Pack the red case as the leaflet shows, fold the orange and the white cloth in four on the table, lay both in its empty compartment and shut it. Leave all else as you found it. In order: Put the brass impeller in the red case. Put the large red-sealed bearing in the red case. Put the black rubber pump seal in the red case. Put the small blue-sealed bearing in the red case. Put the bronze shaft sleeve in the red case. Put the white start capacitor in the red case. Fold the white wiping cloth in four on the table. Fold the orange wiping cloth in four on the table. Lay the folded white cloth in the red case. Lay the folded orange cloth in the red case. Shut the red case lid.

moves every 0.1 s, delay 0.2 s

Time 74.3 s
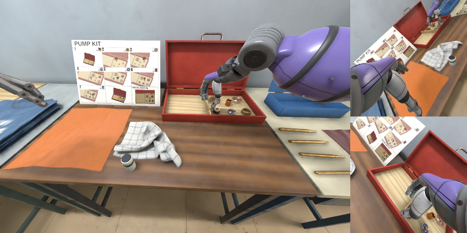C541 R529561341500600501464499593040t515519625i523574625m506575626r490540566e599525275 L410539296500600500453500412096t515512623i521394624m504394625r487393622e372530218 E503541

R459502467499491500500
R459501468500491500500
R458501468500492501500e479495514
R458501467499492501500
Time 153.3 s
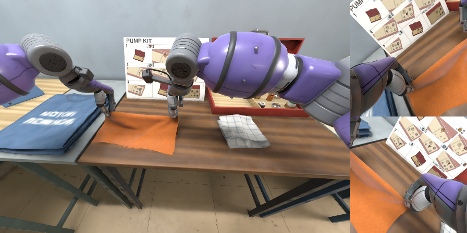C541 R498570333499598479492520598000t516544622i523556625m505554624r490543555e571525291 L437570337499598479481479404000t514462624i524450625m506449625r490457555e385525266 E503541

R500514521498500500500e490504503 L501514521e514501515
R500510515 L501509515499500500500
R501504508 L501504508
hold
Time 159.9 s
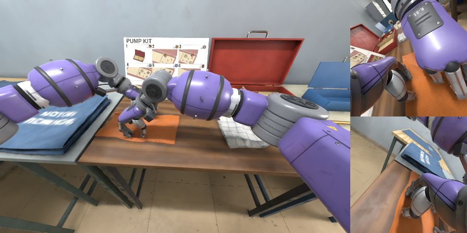C541 R462583321501600500402501517034t515522624i524571625m506571625r490540566e556541294 L467583347500600500400500493034t515478624i524429625m506429625r490459566e404536286 E503541

Ri500500501
R501506500500500500500m501501501
Lt500499501
hold
R500506501i501500500
Rt500505500i500494500m500495500 Lt500495500i500504500m500505500
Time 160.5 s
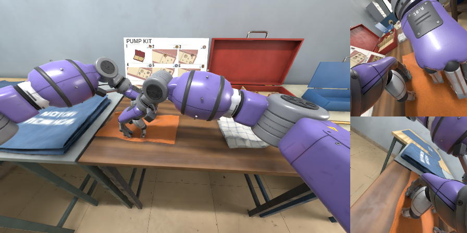C541 R462583321500600500402500518034t515522624i523571626m507571625r490540566e556541294 L467583347500600500400500493034t515478624i523429625m506429625r490459566e404537286 E503541

Lt500494500
Ri500494500m500495500 L499506500t500493499i500504500m500505500
R501505501t500505500i500493500m500495500 Lt500498499i500504500m500505500
Ri500494500m500495500 Li500504500m500505500
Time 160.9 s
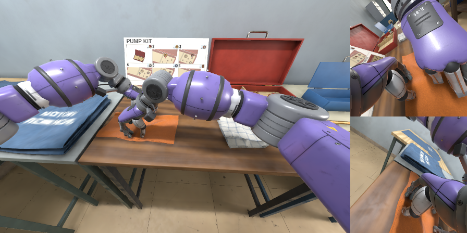C541 R462583321500600500402500518027t515525624i524567626m507567625r490540566e556541294 L467583347500600500400500493029t515476625i524432625m506433625r490459566e404536286 E503541

Rt500504500i500493500m500495500 Li500504500m500505500
R501506500t500505500i500493499m500495500 Li500504500m500505500
Rt500505500i500493499m500494500 Lt500500501i500504500m500505500
Rt500505500i500494500m500494500 Li500504500m500505500
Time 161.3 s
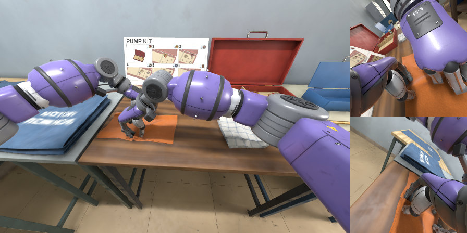C541 R462583321500600500402500518017t515528624i524560626m507561626r490540566e556541294 L467583347500600500400500493024t515476624i524436625m506438625r490459566e404537286 E503541

Rt500506500i500495500m500494500 Li500504500m500505500
R500505500t500506500i500494500m500494500 Li500505500m500505500
Rt500507499i500494499m500494499 Lt500501500i500505500m500505500
Rt500504499i500494498m499493499 Li500505500m500506500
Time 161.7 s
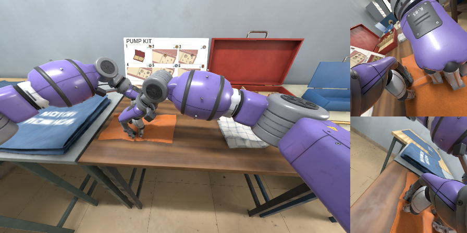C541 R462583321500600500402500518006t515532625i524553626m507554626r490540566e556541294 L467583347500600500400500493018t515475625i524441625m506444625r490459566e404536286 E503541

Rt501508498i499497499m499497499 Li500505500m500506500
Rt502514496i498495498m499495497r500501498 Li500505500m500505500
Rt503521493i497492497m499493495r500500497 Li500505500
R500506501t503522492m499492495r500500497 Li500506499
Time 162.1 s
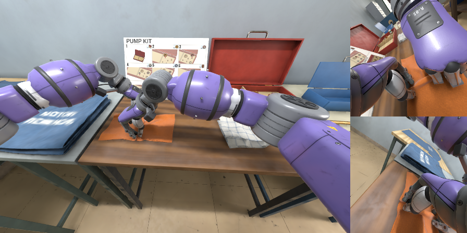C541 R462583321500600500402500518002t514533625i524549625m506551626r490540566e556541294 L467583347500600500400500493012t515476625i524447626m507451626r490459566e404536286 E503541

Rt503521493r500500497 Lt500491499i499502499m499503499
Rr500500497 Lt501484497i498504498m499506497r500500498
Rr500500497 Lt502478494i498506497m499508495r500500497
Rr500500497 Lt502480494i499504498
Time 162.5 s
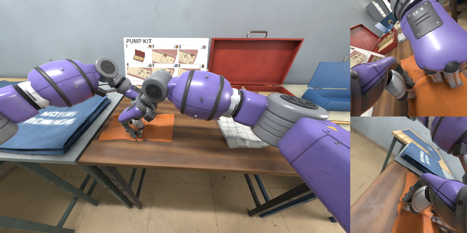C541 R462583321501600500402500518001t514534625i524549625m506550625r490540562e556541294 L467583347500600500400500493005t515474625i523454624m506454625r490459566e404537286 E503541

R500505501r500501497 Lr500500497
L500505500i499504498r500500497
Rr500501498 Lt502482495
Rr500501498 L500506500r500499497
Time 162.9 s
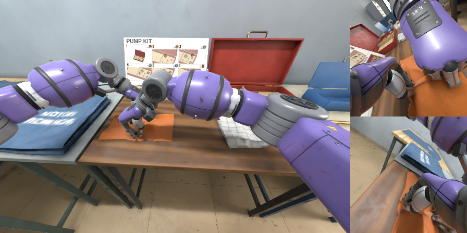C541 R462583321501600500402501518001t514534625i524549625m506550625r490541558e556541294 L467583347500600500400500493000t515469624i522456623m507456624r490459562e404537286 E503541

hold
Rr499501499 Lt502482495r500499497
R501506501
Rr500501500 Lr500499498
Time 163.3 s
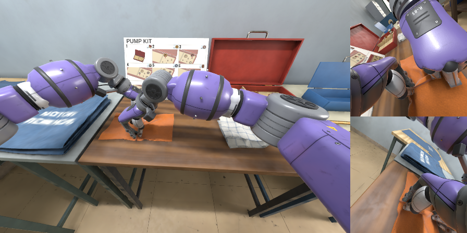C541 R462583321501600500402501518001t514534625i524549625m506550625r490542556e556541294 L467583347500600501400500492000t515468624i523457623m507456624r490458558e404537286 E503541

L500506500
Lr500499499
R500505501 L500505500
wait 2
R501494501 L500494500
R501484501499499499500 L500484500
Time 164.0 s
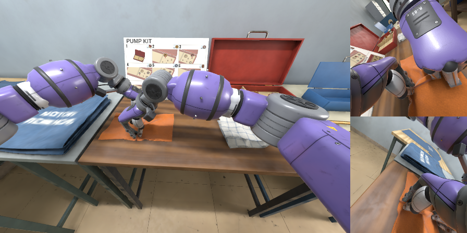C541 R462583321501600500402501518001t514534625i524549625m506550625r490543556e556541294 L466583347500600500400500493000t515468624i523456623m507456624r490457556e404537286 E503541

R500480501 L500480500i498505498
R499483500 L500483499
R500490500 L500490500
hold
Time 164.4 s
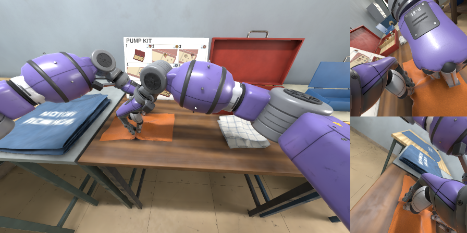C541 R462576321501600499401502517000t514534625i524549625m506550625r490543556e555538294 L466577346500600500400500493000t515467624i523455624m507455624r490457556e404535286 E503541

hold
hold
R501483500 L500483499
R502466499 L501466498
R503459497500499500500e501476501 L502458497500499500500e501480500
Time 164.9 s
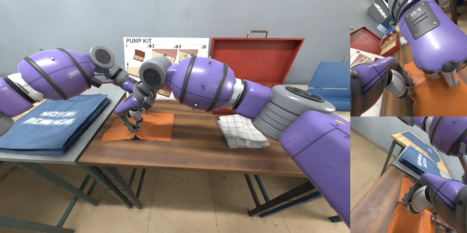C541 R462575321501600499401502517000t514534625i524549625m506550625r490543556e555537294 L466575347500600500400500493000t515467624i523455624m507455624r490457556e404534286 E503541

R505460497500498500500 L502460496499498500500e501480500
R507460496500497500500 L503460496499497500500e501480499
R507460495500495500500 L504459496500496500500
R509464494500495502500 L506463495500495502500
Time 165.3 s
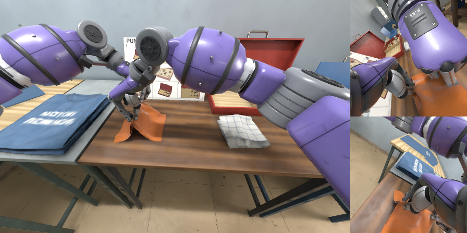C541 R464558320501600499401501515000t514534625i524549625m506550625r490543556e555528295 L467559345500600500400500491000t515467624i523455624m507455624r490457556e404526286 E503541

R512475494500495505500 L509473495500495505500
R518497497501497510500 L515495496501497510500
R523519498501499514500 L522518498501499514500
R531525499500500515500e548538486 L531524499501500515500t502483494
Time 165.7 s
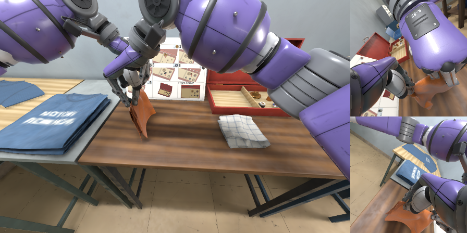C541 R468543317498600500400498508000t514534625i524549625m506550625r490543556e558522294 L470543343497600500401497484000t515467624i523455624m507455624r490457556e406518287 E503541

R538521498500500514500e549535480 L537519498501501515500
R540517497500500514500e547533475 L540516497501501514500
R540517497500500513500 L541517497501500512500
R538517498500500508500 L539517498501500508500e537497512
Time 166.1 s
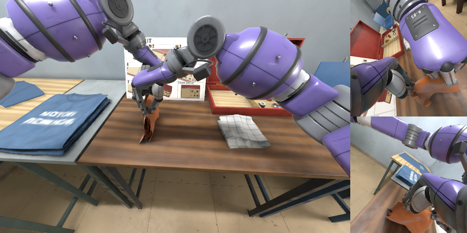C542 R480551316476597501403476507000t514535625i524549625m506550625r490543556e578537288 L481551342475597501404475484000t515467624i523455624m507455624r490457556e417515292 E503541

R538519498500500504500 L538518498500500505500e534498509
R537519498500499502500 L537518498
R537520498500499502500 L538519498500500501500
R536521498 L536521498501500501500
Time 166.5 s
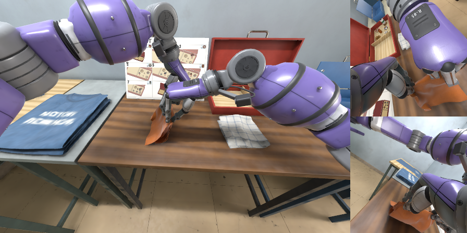C541 R497559315463593502407463507000t514535625i524549625m506550625r490543556e594548276 L498558341462592502409462483000t515467624i523455624m507455624r490457556e434513298 E503541

R534523498499500499500 L534523498501500500500
R532525499499500498500 L532525498500500498500
R530525499500500497500 L530525498500500497500
R528523499500500495500e512498485 L528523499500500495500e517512501
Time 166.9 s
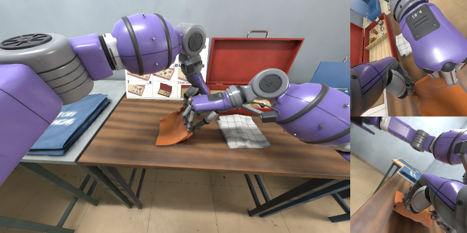C541 R513568314462592502408462507000t514535625i524549625m506550625r490543556e604553264 L514568340460592502409461483000t515467624i523455624m507455624r490457556e448518300 E503541

R526520498499500493500e510495489 L526520498500500493500
R519514499499500493500e506496493 L520514499500500493500
R513510500500500495500e503497496 L514509499500500495500
R507505500500500497500 L507505500500500497500
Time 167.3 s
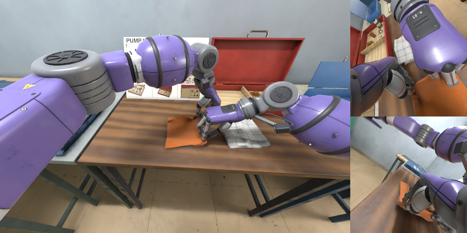C541 R525578314468595502406468507000t514535625i524549625m506550625r490543556e609553257 L527578339466594501407467483000t515467624i523455624m507455624r490457556e456523301 E503541

hold
R500500500
hold
L500500500m498506497
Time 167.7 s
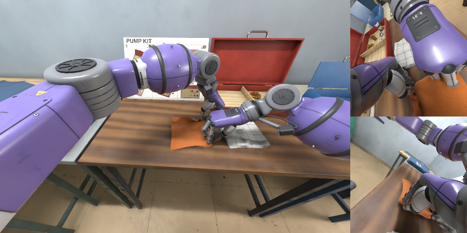C541 R529581313472596501404472507000t514535625i524549625m506550625r490543556e610553256 L531581339471596501406472483000t515467624i523455624m507455624r490457556e458526301 E503541

Rt502514495i498498498m500498498r500499502 Lt501489497i500500499m499500499r500501502
Rt501502498i500508500m501508500r500499505 Lt500499499i501488502m500488501r500501505
Rt501494499i500511499m501515500r500497507 Lt500505500i502481502m500481501r501504507
Rt501491500i500516500m500514500r500498507 Lt500508501i501482501m500480501r500502507
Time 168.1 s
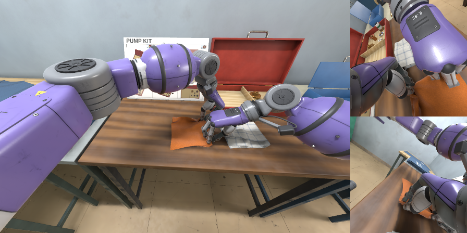C541 R529581313473596501404473507001t514535624i524551625m506552625r490543557e610553256 L531581339471596501406472483000t515466624i523454624m506454624r490458557e458526301 E503541

Rt500491501m500509501r500499505 Li500488499m500489500r500501505
Rt500496501i500506501m500503501r500500503 Li499495499m500496500r500499503
Lt500501500
Lr500500501
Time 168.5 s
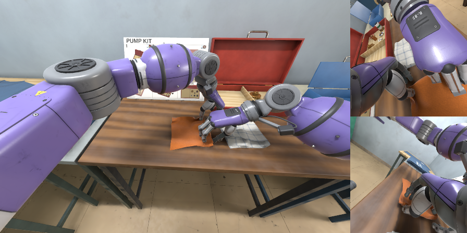C541 R529581313473596501404473507024t515527624i524567625m506567625r490540565e610553256 L531581339471596501406472483023t515472624i524435625m506434625r490460565e458526301 E503541

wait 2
R499485500500500499500 L495485500501500499500
R497472500500501496500 L490472500501499496500
R494475500499502491500 L487475500500498491500
R493484500499503487500 L485485501499496487500
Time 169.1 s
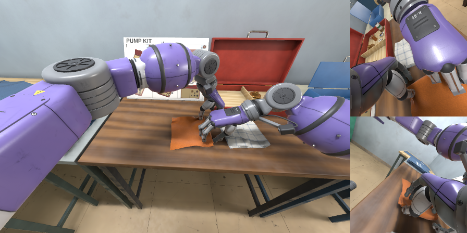C542 R529578313473596501404473507025t515527625i524567626m506567626r490540566e609552257 L530578339472596502405472483024t515473624i523434625m506434625r490460566e456525300 E503541

R494490501499504487500 L486490501500496486500
R494492501499504488500 L487492500500496487500
R496494500499503491500 L490494500500497490500
R497495500500502493500 L493496501500498493500
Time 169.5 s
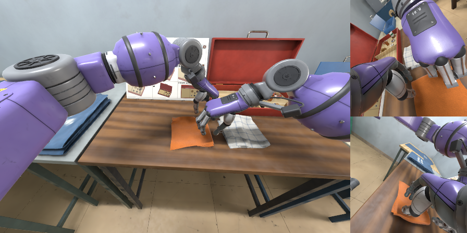C542 R527570314489599501401489512025t515527625i524567626m506567626r490540566e607546263 L525570339488599501403489478024t515473624i523434625m506434625r490460566e442525300 E503541

L496498500500499496500
R499500500500500499500
R500500500
hold
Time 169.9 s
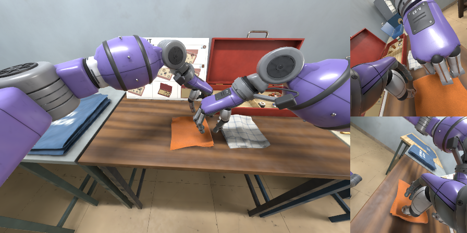C541 R526568314500600500401500515025t515527625i524567626m506567626r490540566e604543268 L522568339500600501403500475024t515473624i523434625m506434625r490460566e434527299 E503541

hold
R500497500 L500497500
R500492500e497498501 L500491500e503503499
R500486500e494496500 L500485500e504503498
R500481500e494491499 L500482500e505497497
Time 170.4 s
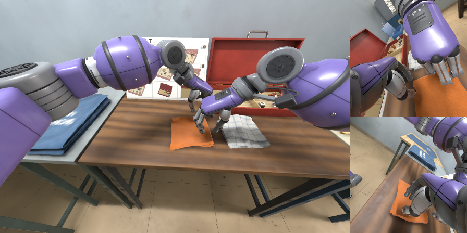C541 R526568314500600500401500515025t515527625i524567626m506567626r490540566e604543268 L522568339500600501403500475024t515473624i523434625m506434625r490460566e434527299 E503541

R500478500e494488500 L501478500e506492497
R500474500e493487502 L500474500e506490497
R500475500e494485501 L500475500e505489497
R500479500e496484500 L500479500e504488497
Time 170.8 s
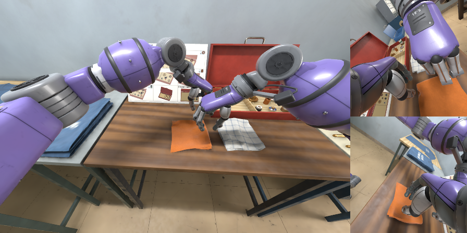C541 R526567315500600500401500515025t515527625i524567626m506567626r490540566e602546270 L522567341500600501403500475024t515473624i523434625m506434625r490460566e436534300 E503541

R500482500e497485499 L500482500e503488497
R500481500e496485499 L500481500e503487497
R500479500e496484499 L500479500e504485497
R500481500e497483499 L501481500e504485497
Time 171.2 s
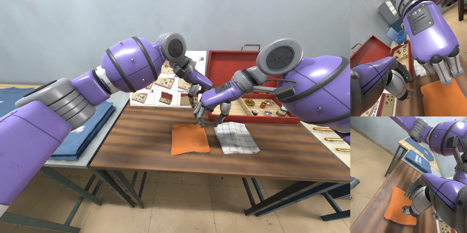C541 R526565317500600500401500515025t515527625i524567626m506567626r490540566e600548272 L522565343500600501403500475024t515473624i523434625m506434625r490460566e438537301 E503541

R500480500e497483499 L501480500501500500500e503484497
R500480500e497483499 L500480500e503484497
R499480500e497483499 L500480500e504485497
R500481500e497483499 L500481500e504485497
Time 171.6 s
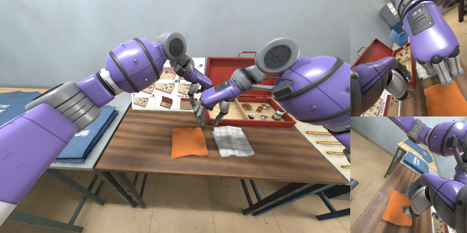C541 R527565319500600500401500515025t515527625i524567626m506567626r490540566e599550273 L522564345500600502403500475024t515473624i523434625m506434625r490460566e440538301 E503541

R500481500501500500500e497483498 L500480500e504484497
R500480500e497482498 L500480500e504483496
R500479500e496481498 L500479500e505482496
R500480500e495482498 L500481500e505483495
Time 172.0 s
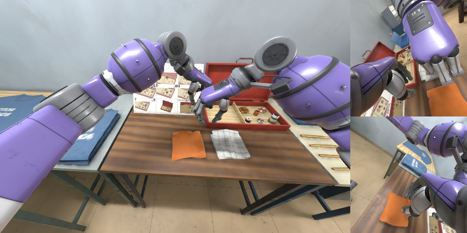C541 R527565321500600501401500515025t515527625i524567626m506567626r490540566e598551275 L522564347500600502403500475024t515473624i523434625m506434625r490460566e442540302 E503541

R500480500e495481498 L500479500e506482495
R500481500e495481497 L500480500e507483494
R500484500e495483496 L500485500e507485493
R500489500499500500500e495485494 L500490500499500500500e507487492
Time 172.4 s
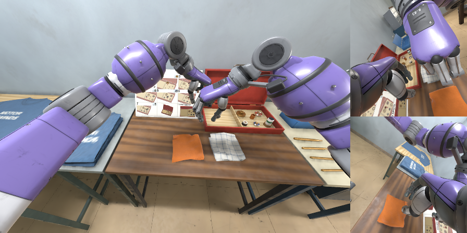C541 R527565324500600501401500515025t515527625i524567626m506567626r490540566e596552277 L523565350500600502403500475024t515473624i523434625m506434625r490460566e445542303 E503541

Re495493496 Le506495494
R500500500 L500501500
R500502500 L500503500
L500498500500500500500
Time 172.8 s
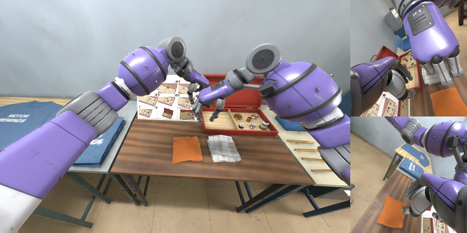C541 R527570328500600500401500515025t515527625i524567626m506567626r490540566e594555278 L523569354500600501403500475024t515473624i523434625m506434625r490460566e448546304 E503541

L500497500
hold
R498503495 L499503495
R492514482500501500500 L494515483
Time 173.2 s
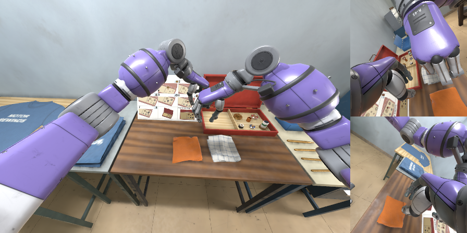C541 R527570328500600500401500515025t515527625i524567626m506567626r490540566e594556278 L523570354500600500403500475024t515473624i523434625m506434625r490460566e448547304 E503541

R486525469 L489526473500501501500
R484529464500502501500 L486530467500502501500
R484530463 L486530466500502501500
R483532462499502502500 L486532465499502501500
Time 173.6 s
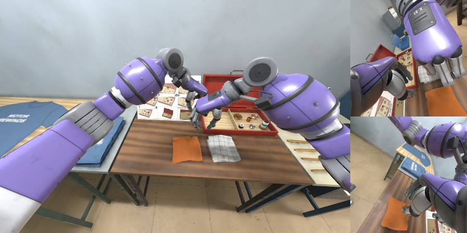C542 R524576321500600500401500516025t515527625i524567626m506567626r490540566e596560274 L520576347499600501403500476024t515473624i523434625m506434625r490460566e442553301 E503541

R483531463 L487531466499502501500
R483531463500502501500 L487532466
R484530464500502501500 L487531467499501501500
R483531463500502501500 L487532466499502501500
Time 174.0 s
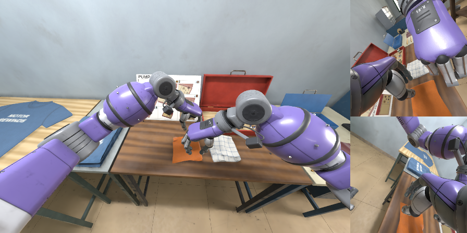C541 R516590304498600500402498519025t515527625i524567626m506567626r490540566e599569265 L514590332498600501402498479024t515473624i523434625m506434625r490460566e430565295 E503541

R483530463500502501500 L487531466500502501500
R483531462500502502500 L487532466500502501500
R484530464 L487530468499502501500
R486526469500501501500 L489526472499502501500
